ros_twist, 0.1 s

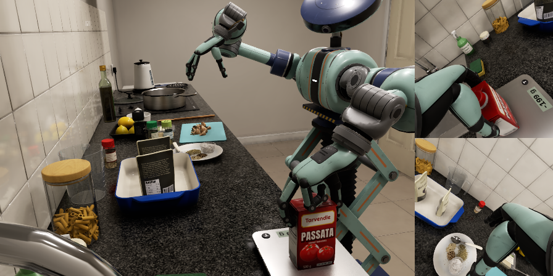R 517 15 292, 0 0 -100, 100 0 0, 96, tips 15 -12 123, 21 106 124, 4 106 125, -13 107 122. L 452 694 119, -1 0 -100, -100 -2 1, 72, tips 15 0 124, 24 -87 125, 7 -87 125, -11 -43 55. Camera 715 1240 452, -14 -94 -29, -98 17 -5

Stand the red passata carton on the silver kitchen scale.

right_twist: {linear: {x: 0.000, y: 0.000, z: 0.000}, angular: {x: 0.00, y: 0.00, z: 0.00}}
right_gripper: {position: 0.096}
right_thumb: {thumb_x: 0.000, thumb_y: 0.000, thumb_z: 0.000}
right_index: {index_x: 0.000, index_y: 0.000, index_z: 0.000}
right_middle: {middle_x: 0.000, middle_y: 0.000, middle_z: 0.000}
right_ring: {ring_x: 0.000, ring_y: 0.000, ring_z: 0.000}
left_twist: {linear: {x: -0.002, y: 0.004, z: 0.007}, angular: {x: 0.00, y: 0.00, z: 0.00}}
left_gripper: {position: 0.072}
left_thumb: {thumb_x: -0.005, thumb_y: 0.020, thumb_z: -0.001}
left_index: {index_x: 0.000, index_y: -0.013, index_z: 0.000}
left_middle: {middle_x: 0.000, middle_y: -0.013, middle_z: 0.000}
left_ring: {ring_x: 0.000, ring_y: 0.000, ring_z: 0.000}
